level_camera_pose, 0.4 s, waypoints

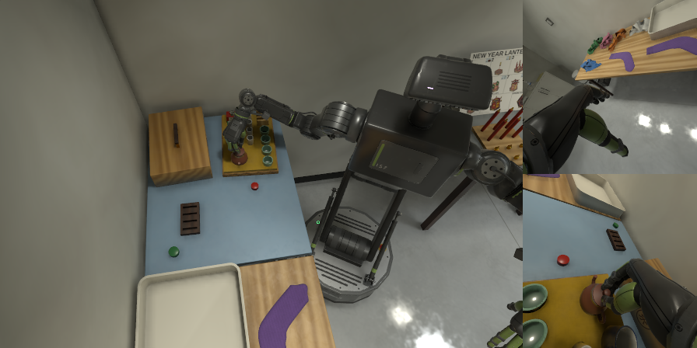R -99 1129 862, 2 100 -5, -58 -3 -82, 5, tips 14 32 124, 25 53 126, 6 53 124, -11 43 56, -22 42 51. L 591 892 135, 1 100 0, 65 -1 76, 96, tips 15 12 123, 21 -106 124, 4 -106 125, -13 -107 122, -28 -104 102. Base. Camera 1236, 0 84 54, 100 0 0
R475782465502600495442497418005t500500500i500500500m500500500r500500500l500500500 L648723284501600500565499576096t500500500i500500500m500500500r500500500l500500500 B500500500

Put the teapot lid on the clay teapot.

R475783466502600495442497418000t503514496i497490496m500497499l501499501
